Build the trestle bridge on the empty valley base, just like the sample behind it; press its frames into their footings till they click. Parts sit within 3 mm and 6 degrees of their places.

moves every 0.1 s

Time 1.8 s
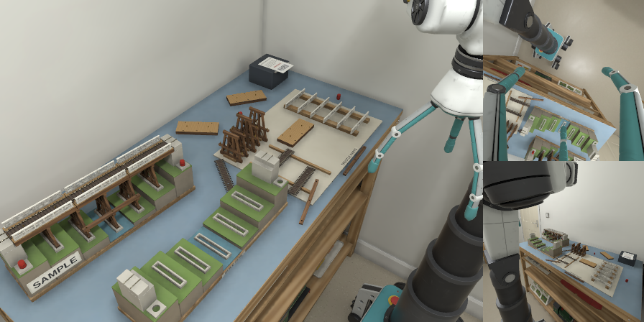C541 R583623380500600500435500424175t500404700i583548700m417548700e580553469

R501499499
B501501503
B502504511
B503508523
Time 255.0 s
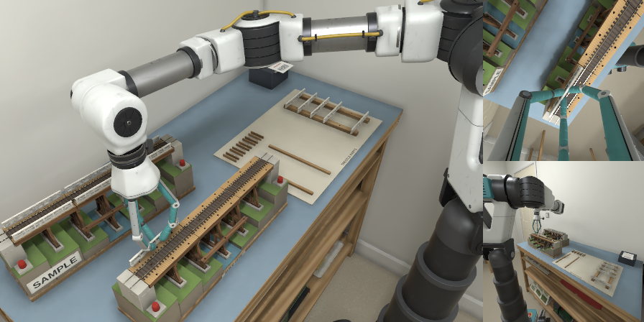C541 R457663377507600496581492442010t500497699i512508700m487508700e510592448

R501502499
R501504499
R501504499
R502503499
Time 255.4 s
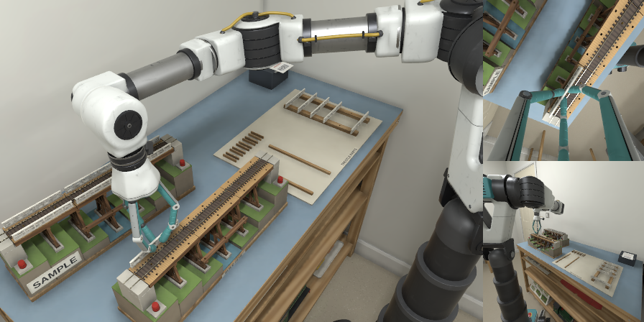C541 R457665377507600497581492442010t500497699i512508700m487508700e510592447

R502502499
hold
hold
hold
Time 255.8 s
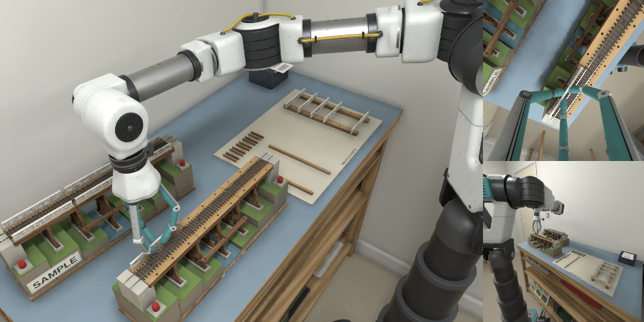C541 R457665377507600496581492442010t500496699i512508700m487508700e511593448

Rt500495501i504502500m496502500
Rt500496500i503502499m497502499
Rt500497499i503502499m497502499
Rt500497499i504502499m496502499
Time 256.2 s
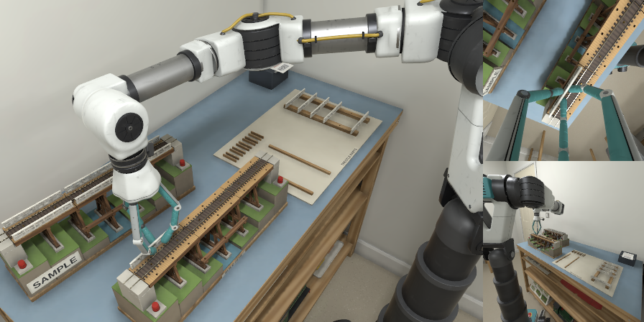C541 R457665377507600496581492442017t500493699i515510699m484509699e511593448

Rt500494501i505502500m495503500
Ri506503500m494503500
Ri506503501m494503501
Ri505503500
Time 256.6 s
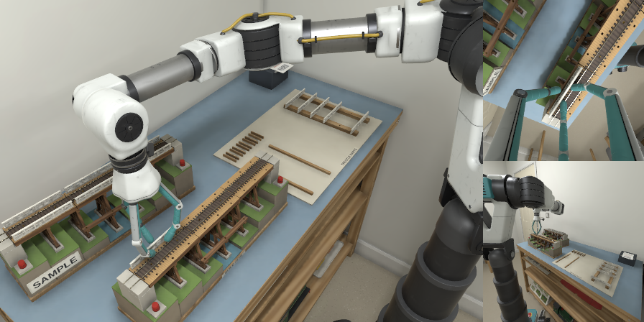C541 R457665377507600497581492442030t500487699i521513699m478513699e511593448

Rm497502500
Rm497502500
Ri501500500
Rm499500500
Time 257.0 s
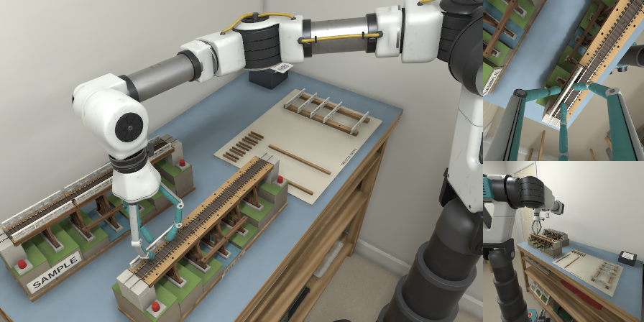C541 R457665377507600496581492442035t500487699i525514699m474515699e511593448

hold
Rm501500500
R501494499m501500500
R502487500
R506481505
R513480515
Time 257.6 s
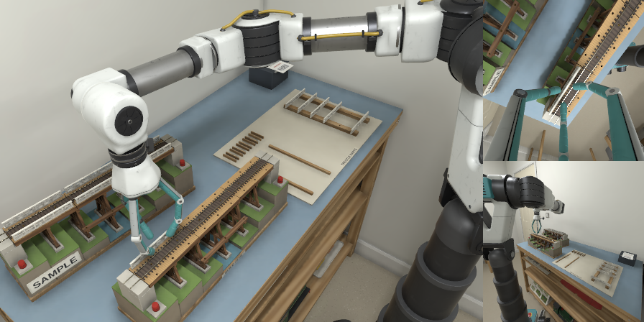C541 R458662378507600496581492442035t500487699i525514699m475515699e511592448

R522484528
R531490540
R538496549
R542499554500500500500
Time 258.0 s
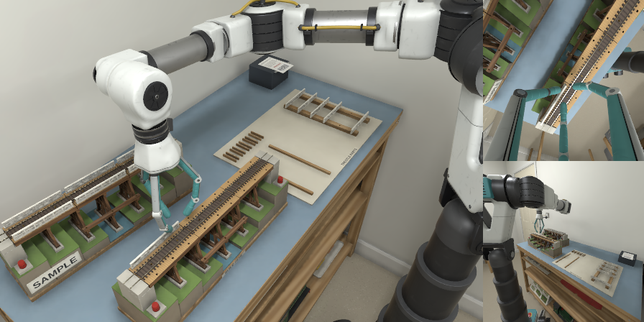C541 R467659390506600496581493442035t500487699i525514699m475515699e514591462

R545501557
R546501558501500500500
R546501558
R546501558501500500500
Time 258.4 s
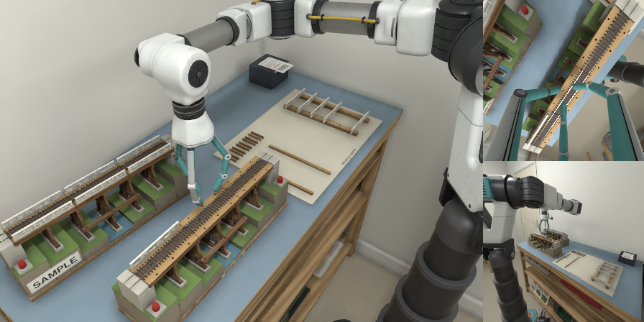C541 R481660409505600497581494442035t500487699i525514699m475515699e525592483

R546501558e546494558
R546501558501501500500
R546501558
R546501558
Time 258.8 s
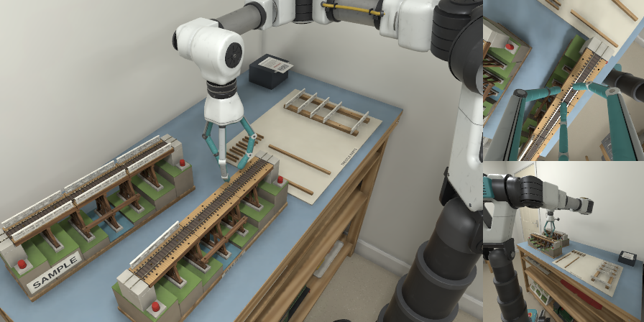C541 R495661428504600497581495441035t500487699i525514699m475515699e540590501

R546501558501500500500
R546501558
R546502558
R545502558500501500500
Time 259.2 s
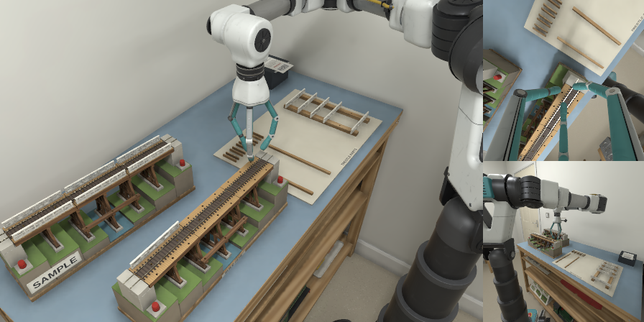C541 R509661447504600498581496441035t500487699i525514699m475515699e560586515

R545504558501501500500
R545507557
R546510557501500501500
R545513557
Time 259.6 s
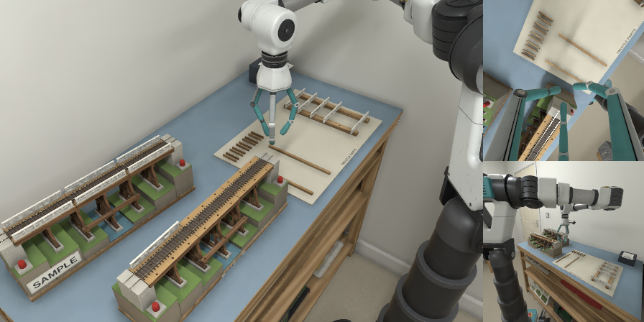C541 R523664466503600498580497440035t500487699i525514699m475515699e584581524

R545515557
R544516556e573475504
R544517556501501500500e569476499
R544517556501501501500e568476495
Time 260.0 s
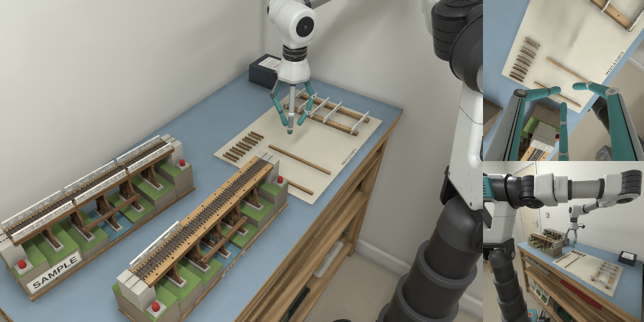C541 R537670484502600498580497440035t500487699i525514699m475515699e607572526

R545518556e562478491
R545518556
R544517556501500501500
R544517557
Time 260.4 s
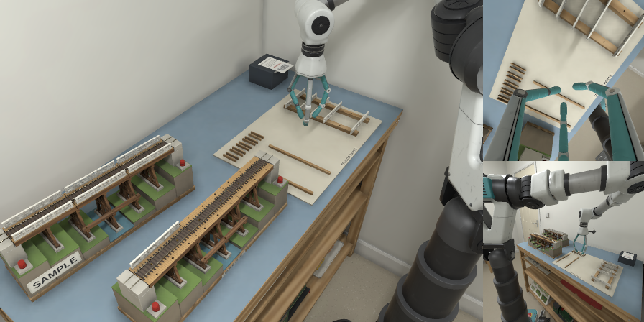C541 R551676502502600499580498440035t500487699i525514699m475515699e626565523

R544517557e542486486
R544517557501501501500e539490486
R544517557e534495487
R544518556501501501500e530497488
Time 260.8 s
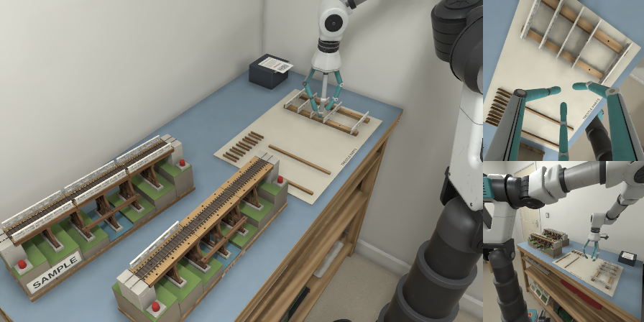C541 R565682520501600499579499439035t500487699i525514699m475515699e639561519

R542517554e525500490
R539516550e518505493
R533515543
R527515535
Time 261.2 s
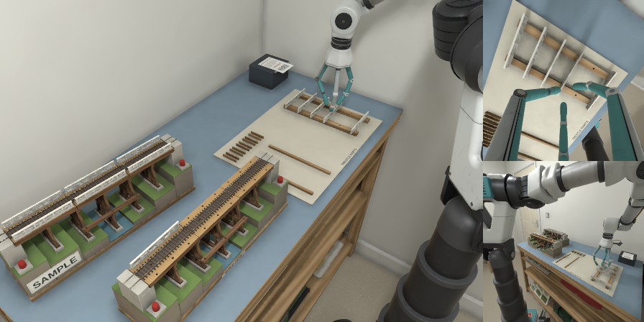C541 R577687536500600499579500439035t500487699i525514699m475515699e646561516

R520515526
R512514515
R506511507
R502507502
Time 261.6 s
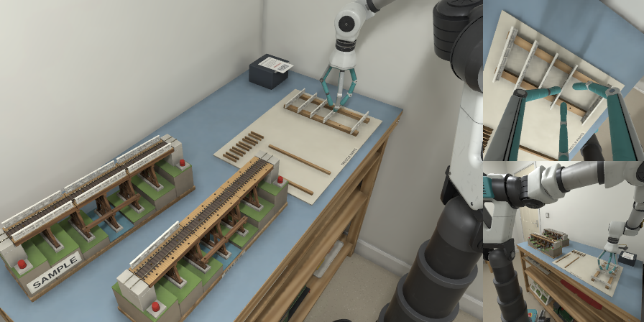C541 R581692542500600500579500439035t500487699i525514699m475515699e647563515

hold
hold
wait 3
R499499498
R498499498
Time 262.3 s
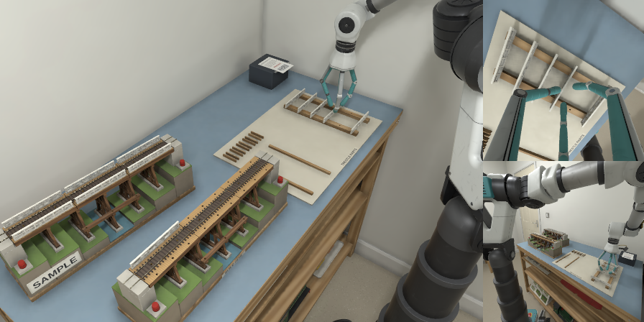C541 R581692542500600500579500439035t500487699i525514699m475515699e647563516

R497499498
hold
hold
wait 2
R499500498
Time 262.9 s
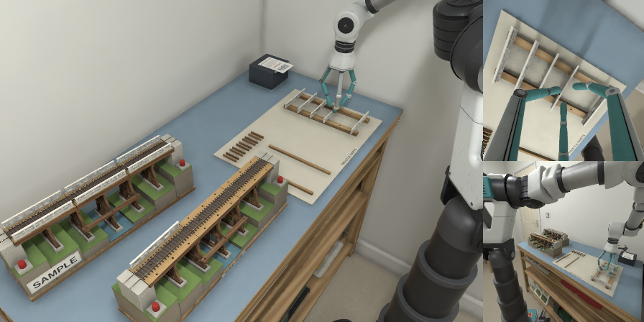C541 R580692542500600500579500439035t500487699i525514699m475515699e646563516

R498502499
R497504499
R497505499
R497506499
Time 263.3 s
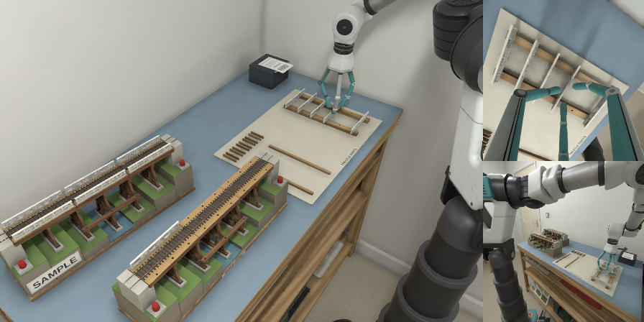C541 R580694542500600500579500439035t500487699i525514699m475515699e645564517

R499506499
R499506499
R500507499
R500507499
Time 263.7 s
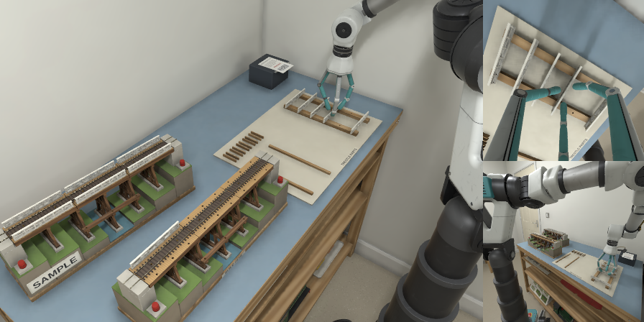C541 R580697542500600500579500439035t500487699i525514699m475515699e644565517

hold
hold
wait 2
R499499498t500506499i497498501m504498501
hold
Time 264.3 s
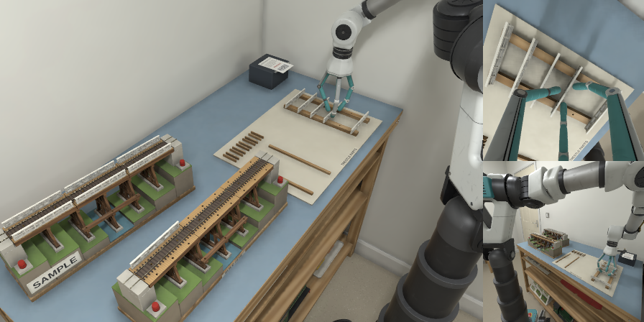C541 R580698542500600500579500439033t500488699i524514699m476514700e643565518

Rt500506499i496498501m504497501
Rt500506499i495497500m505497500
Rt500506499i495497499m506497499
Ri494497499m506497499
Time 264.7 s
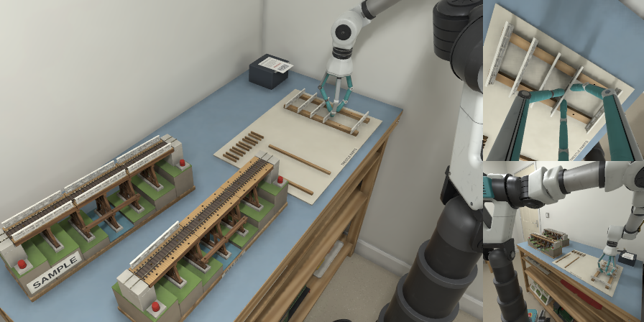C541 R579698542500600500579500439019t500496698i519511700m482511700e643565518

Rt500503499i495497499m506496499
Rt500505499i496496500m505495499
Rt500506498i497496500m504494499
Rt500507498i497495500m504492499
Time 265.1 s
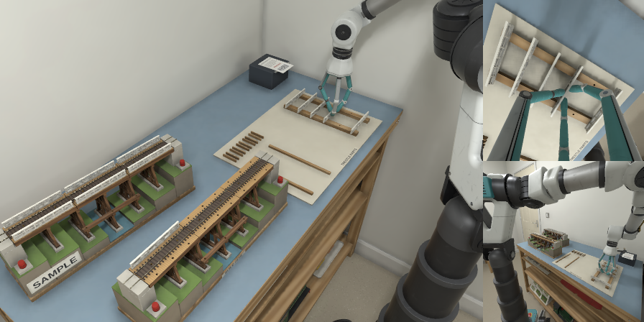C541 R579698542500600500579500439013t500497698i515510700m486510700e643565518

Ri497494499m503491498
Rt500508497i496492499m503491498
hold
hold
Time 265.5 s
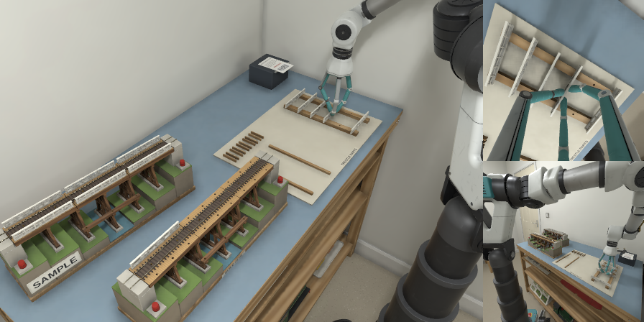C541 R580698542500600500579500439011t500497699i514508701m486508700e643565518

R500493499e504505499
R499486498e507500497
R496477494
R491471488
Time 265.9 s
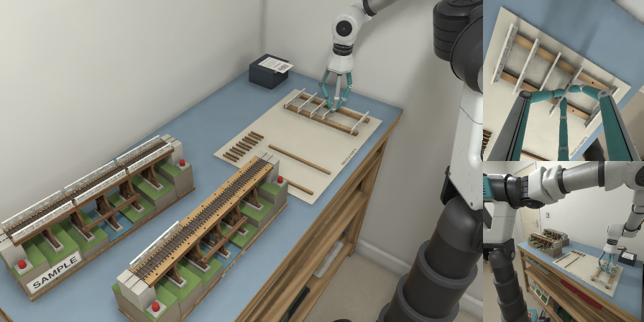C541 R579694541500600500579500439011t500497699i514508701m486508700e645565517

R484470477
R475471465
R467473453e487495505
R461475446e481499508
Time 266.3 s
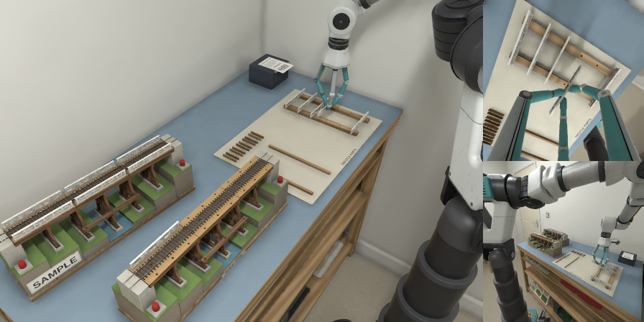C541 R571685531500600500579500439011t500497699i514508701m486508700e644560516

R457475442e477503510
R457476440e471505512
R456476439499500499500e467509513
R457476439
